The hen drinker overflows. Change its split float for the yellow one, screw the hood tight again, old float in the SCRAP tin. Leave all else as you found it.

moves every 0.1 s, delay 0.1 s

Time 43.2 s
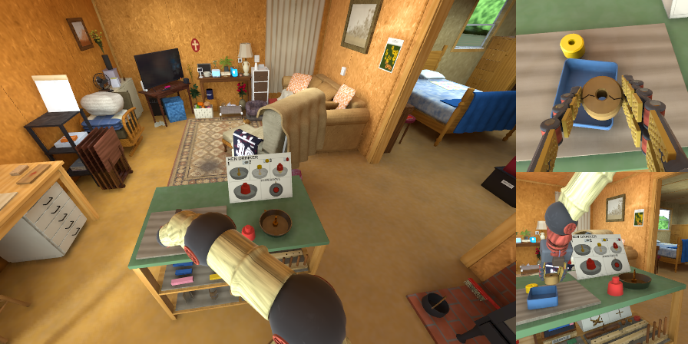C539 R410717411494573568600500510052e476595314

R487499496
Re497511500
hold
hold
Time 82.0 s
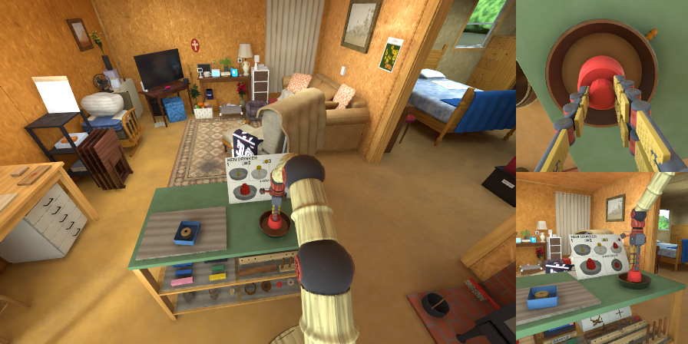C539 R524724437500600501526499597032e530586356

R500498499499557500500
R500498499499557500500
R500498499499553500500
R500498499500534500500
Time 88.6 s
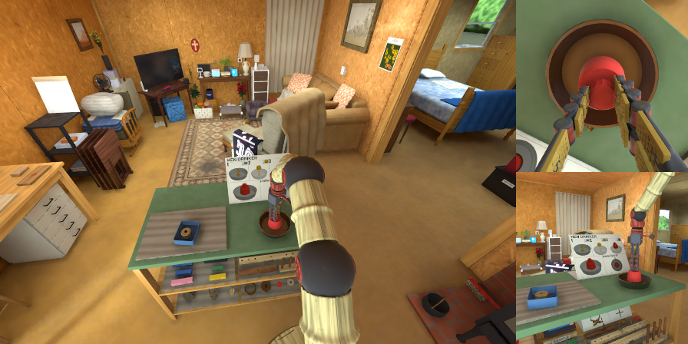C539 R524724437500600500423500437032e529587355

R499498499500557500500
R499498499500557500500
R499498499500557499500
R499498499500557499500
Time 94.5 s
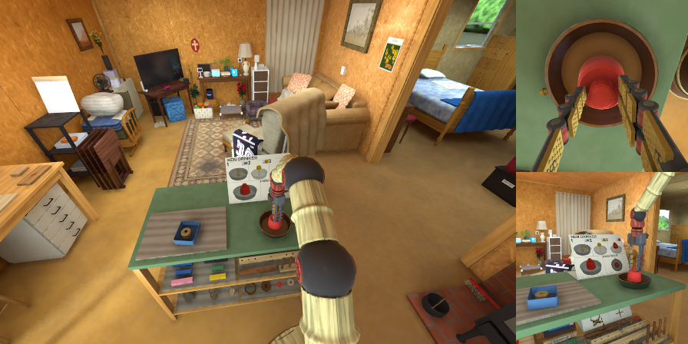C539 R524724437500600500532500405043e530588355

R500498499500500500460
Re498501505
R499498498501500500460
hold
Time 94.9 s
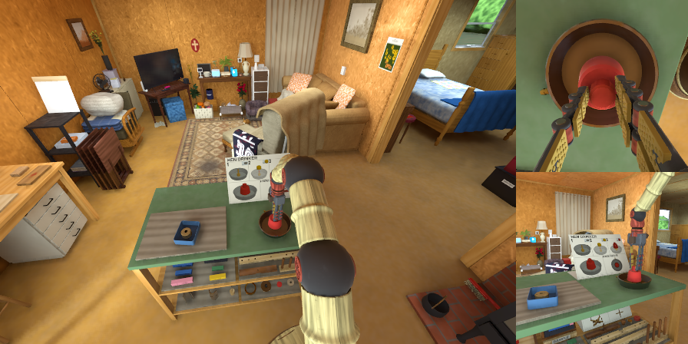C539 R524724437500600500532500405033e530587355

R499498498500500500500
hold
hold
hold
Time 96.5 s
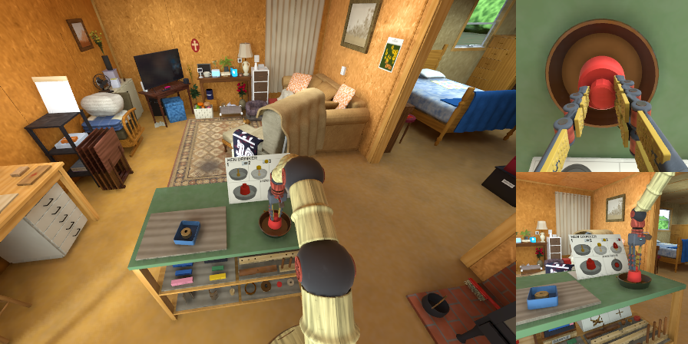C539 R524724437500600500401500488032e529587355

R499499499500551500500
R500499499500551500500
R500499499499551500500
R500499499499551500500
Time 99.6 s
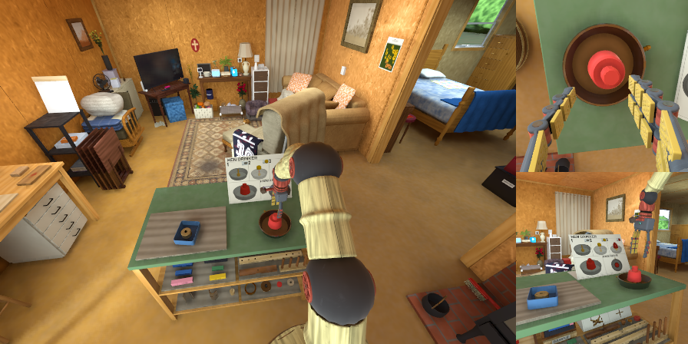C539 R524703428499599517483483597070e531565336

R501488473513500501500
R501492481509500501500
R500495491
R500498498501500500500
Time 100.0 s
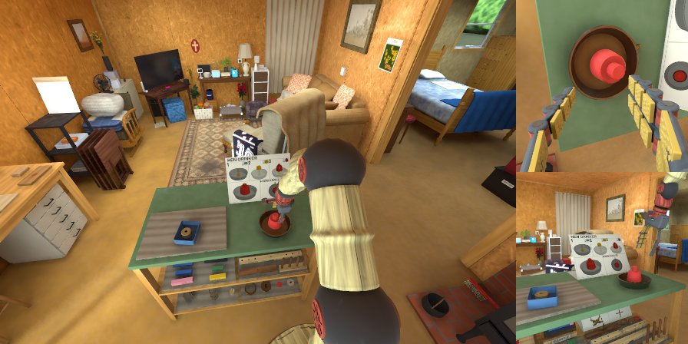C539 R525697418497593537484463592070e532555322

hold
hold
hold
hold
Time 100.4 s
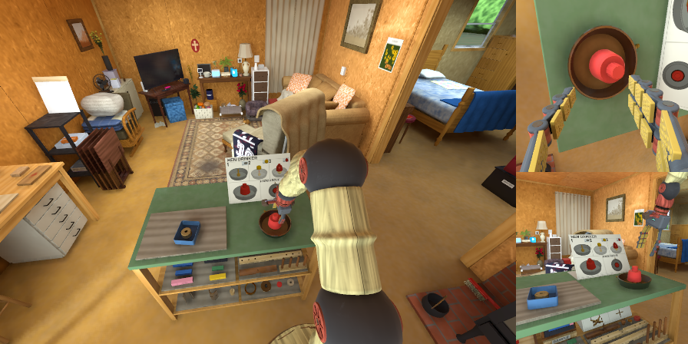C539 R525697417497593537484463591070e532554320

hold
hold
R500498499
hold
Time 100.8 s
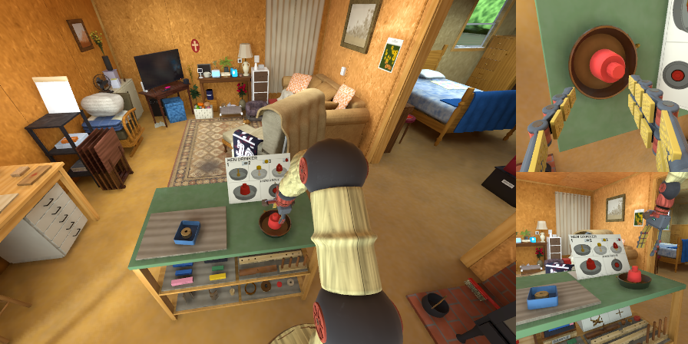C539 R525697417497593537484463591070e532554321

hold
hold
hold
hold
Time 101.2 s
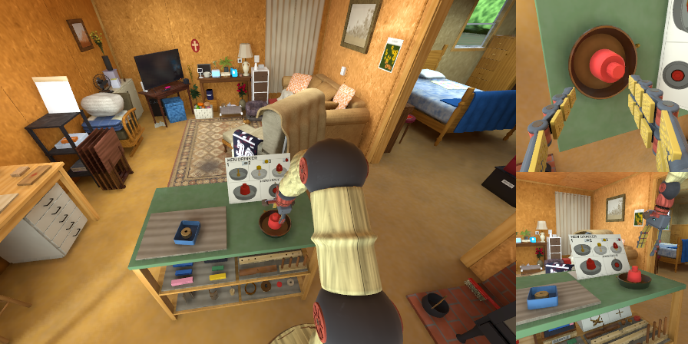C539 R525697417497593537484463591070e532554320

hold
hold
hold
hold
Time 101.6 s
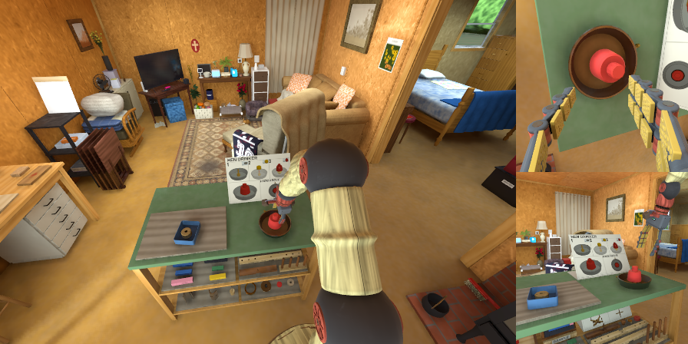C539 R525697417497593537484463591070e532554320

done
